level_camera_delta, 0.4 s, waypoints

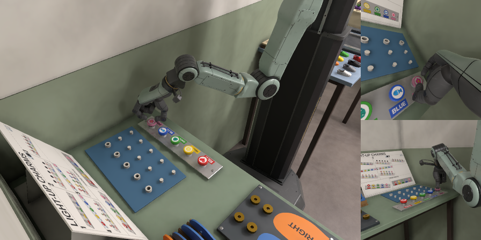R -102 674 787, -2 100 0, -98 -2 17, 14, tips 22 33 129, 23 79 130, 8 53 90, -13 48 80. Camera 1535, 1 65 76, 100 -1 0

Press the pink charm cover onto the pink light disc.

R500500500500500500492t500505500i501492500m500500500r500500500
